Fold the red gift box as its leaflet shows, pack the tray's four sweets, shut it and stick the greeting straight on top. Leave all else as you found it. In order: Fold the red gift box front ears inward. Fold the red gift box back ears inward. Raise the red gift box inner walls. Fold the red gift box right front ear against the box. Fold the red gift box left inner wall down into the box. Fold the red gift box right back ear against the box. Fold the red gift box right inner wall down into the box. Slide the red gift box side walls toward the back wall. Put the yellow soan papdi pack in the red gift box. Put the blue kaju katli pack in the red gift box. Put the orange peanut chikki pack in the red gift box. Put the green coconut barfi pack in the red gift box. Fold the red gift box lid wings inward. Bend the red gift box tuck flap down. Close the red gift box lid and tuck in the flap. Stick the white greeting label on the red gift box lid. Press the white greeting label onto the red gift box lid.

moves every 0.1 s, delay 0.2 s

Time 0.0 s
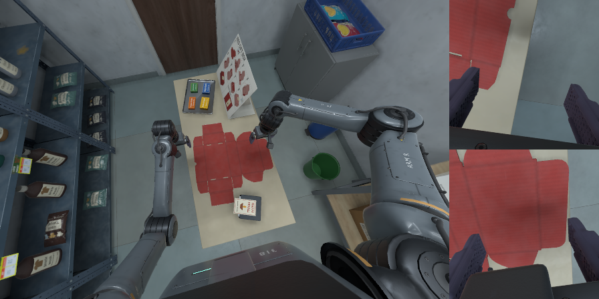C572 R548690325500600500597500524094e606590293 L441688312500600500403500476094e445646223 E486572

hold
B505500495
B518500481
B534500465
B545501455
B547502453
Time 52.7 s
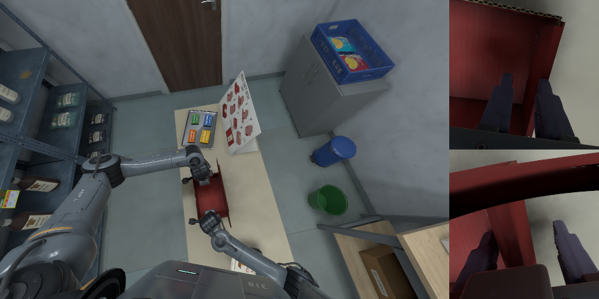C569 R484726235499600500521500402063e559652189 L473713286500600501479499598026e405619275 E509569

R501499498500500500492
R500500498
R500500499500500500492
hold
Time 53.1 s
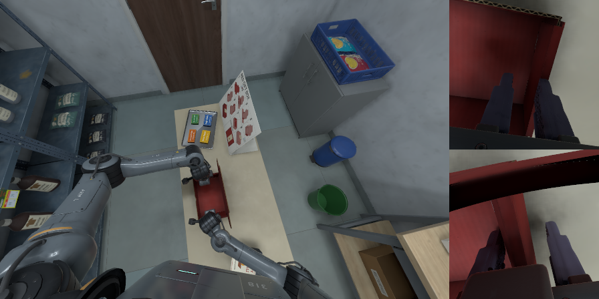C569 R484726235500600500521500402048e559652189 L473713286500600501479499598026e405619275 E509569

R501500498499500500492
hold
R501501496499500500492
hold
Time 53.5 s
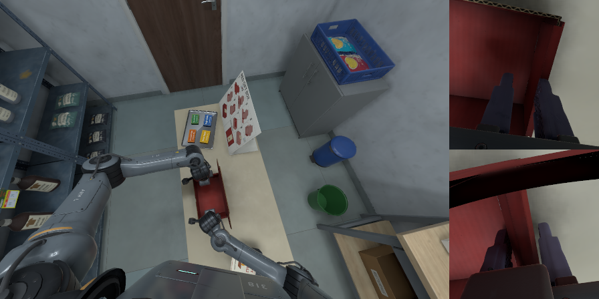C569 R484725235500600500521500402033e559652189 L473713286500600501479499598025e405619275 E509569

R501501495499499500492
hold
R501502496498500499492
R501506497
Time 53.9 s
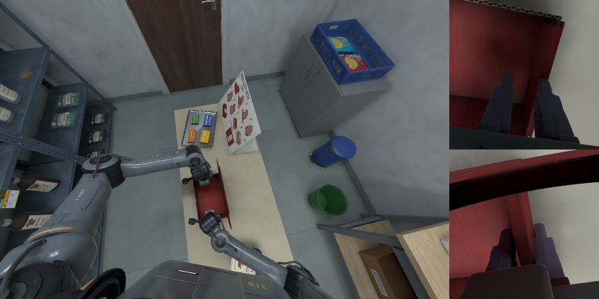C569 R484725235499600502522502402023e560652189 L473713286500600501479499598026e405619275 E509569

R501510498498500500492
R501511498
R501512499
R501513500498499499494
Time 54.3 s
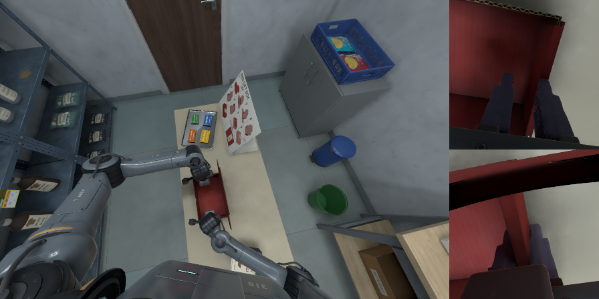C569 R484727234499600502521502402016e559652189 L473713286500600501479499598026e405619275 E509569

R502512500499500499493
R502512500499500499500
hold
R501511500
R501508500
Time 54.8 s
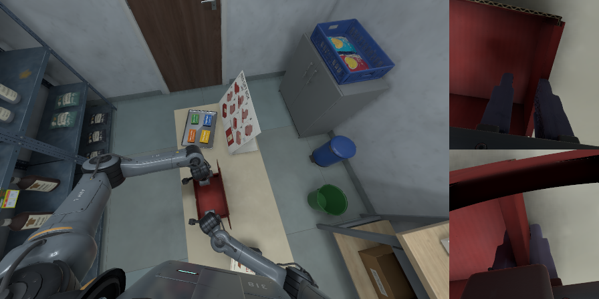C569 R484727234499600501521501402015e558652188 L473713286500600501479499598026e405619275 E509569

R501506500499500499520
R501505500
hold
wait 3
R500499500
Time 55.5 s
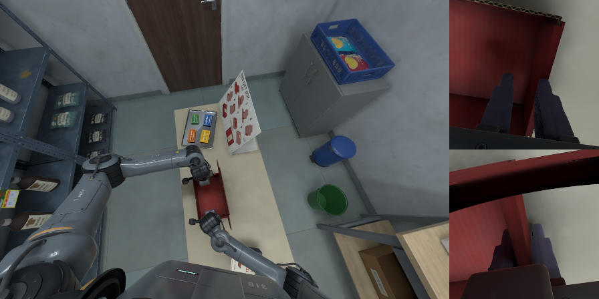C569 R484728234500600500521500402026e558652188 L473713286500600501479499598026e405619275 E509569

R500495500
R500491500
R501494499
hold
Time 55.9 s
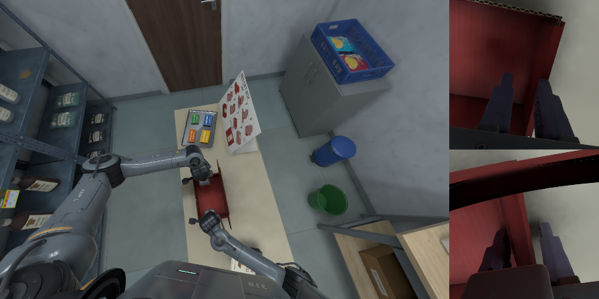C569 R484727234500600500521500402035e558652189 L473713286500600501479499598026e405619275 E509569

hold
R501500499500500500492
hold
hold
hold
